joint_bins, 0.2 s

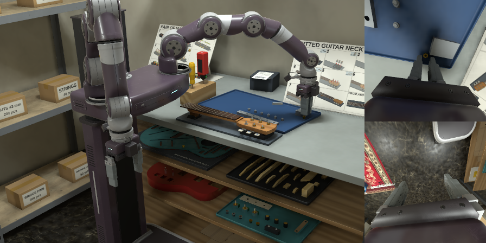R joints 32 18 34 117 0 11 -32, 301 -337 87, 0 0 -100, 0 100 0, 94. L joints 40 65 13 52 0 50 -46, 472 534 42, 0 1 -100, 10 99 1, 20. Torso joints 746. Base. Camera 1238 -1153 767, -60 70 -39, 77 64 -5

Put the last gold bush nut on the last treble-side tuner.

128 128 128 128 128 128 128 255 128 130 130 128 129 123 125 53 128 128 128 128
